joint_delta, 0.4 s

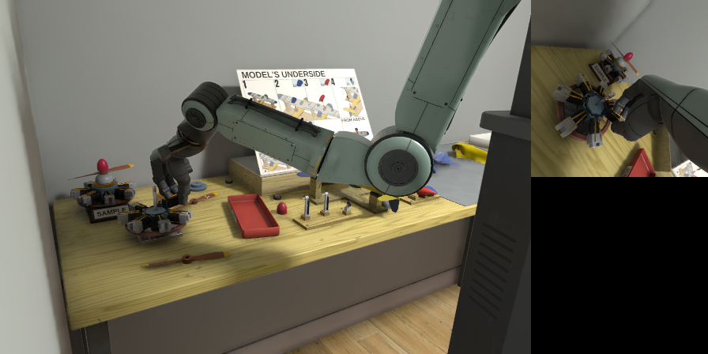R joints -59 9 98 -26 -72 21, 443 432 874, 19 -12 -97, 82 56 9, 15, tips 18 39 148, 29 73 149, 7 73 150, -14 51 68. Torso joints 706. Camera -414 446 1196, 92 -23 -31, -24 -97 2

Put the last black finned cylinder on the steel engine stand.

R496498478489514510485t502535485i498484494m500480489r500499500
